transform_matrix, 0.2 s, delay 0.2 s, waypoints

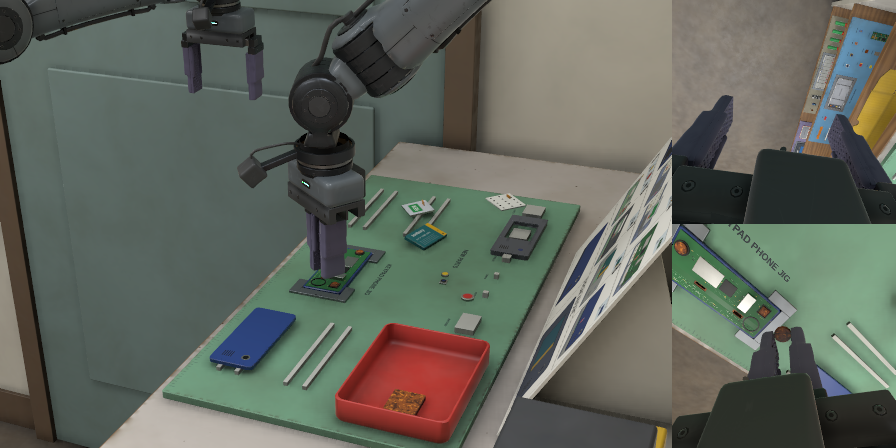R 88 -307 63, 0 0 -100, -60 -80 0, 15. L 463 17 127, 0 0 -100, 0 -100 0, 94. Base. Camera -965 -754 661, 83 34 -43, 37 -93 -2
right matrix: 0.800 -0.600 0.002 0.088 -0.600 -0.800 0.000 -0.307 0.002 -0.001 -1.000 0.063; gripper: 0.015
left matrix: 1.000 0.000 0.000 0.463 0.000 -1.000 -0.001 0.017 0.000 0.001 -1.000 0.127; gripper: 0.094
base: 0.000 0.000 0.000

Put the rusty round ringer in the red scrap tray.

right matrix: 0.978 -0.207 -0.003 0.016 -0.207 -0.978 -0.001 -0.400 -0.003 0.002 -1.000 0.064; gripper: 0.013
left matrix: 1.000 0.000 0.000 0.463 0.000 -1.000 0.000 0.017 0.000 0.000 -1.000 0.126
